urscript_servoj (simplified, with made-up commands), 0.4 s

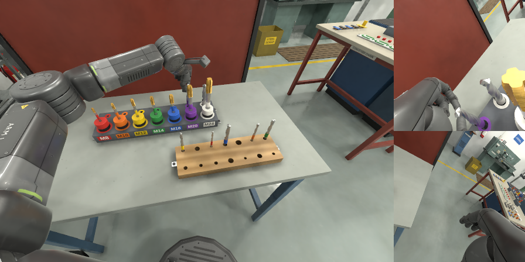R joints -39 87 91 102 92 -102 10, 328 -508 353, 0 0 -100, 100 0 0, 96, tips 15 -12 123, 21 106 124, 4 106 125, -13 107 122, -28 104 102. L joints 91 31 -86 76 59 -65 50, 657 164 137, 4 0 -100, -100 0 -4, 5, tips 18 -32 107, 18 -59 108, 7 -45 63, -11 -42 56, -22 -42 51. Torso joints 290. Base. Head 11 46. Camera 91 13 528, 65 13 -75, 18 -98 -1
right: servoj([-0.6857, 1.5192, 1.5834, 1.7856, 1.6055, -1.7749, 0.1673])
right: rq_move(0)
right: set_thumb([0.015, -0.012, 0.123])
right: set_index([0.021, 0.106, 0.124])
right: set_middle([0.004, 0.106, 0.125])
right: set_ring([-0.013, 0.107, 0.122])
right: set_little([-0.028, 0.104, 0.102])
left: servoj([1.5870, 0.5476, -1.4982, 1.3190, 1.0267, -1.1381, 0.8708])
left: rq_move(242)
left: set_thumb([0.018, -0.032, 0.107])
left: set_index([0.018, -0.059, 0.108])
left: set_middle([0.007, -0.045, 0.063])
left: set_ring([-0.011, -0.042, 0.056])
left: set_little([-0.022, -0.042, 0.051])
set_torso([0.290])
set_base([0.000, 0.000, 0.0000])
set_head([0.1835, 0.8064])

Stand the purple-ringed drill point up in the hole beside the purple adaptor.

right: servoj([-0.6841, 1.5209, 1.5850, 1.7838, 1.6060, -1.7773, 0.1673])
left: servoj([1.5732, 0.5502, -1.5125, 1.3170, 1.0253, -1.1108, 0.8816])
left: rq_move(255)
left: set_thumb([0.019, -0.044, 0.100])
left: set_index([0.021, -0.046, 0.101])
left: set_middle([0.007, -0.044, 0.063])
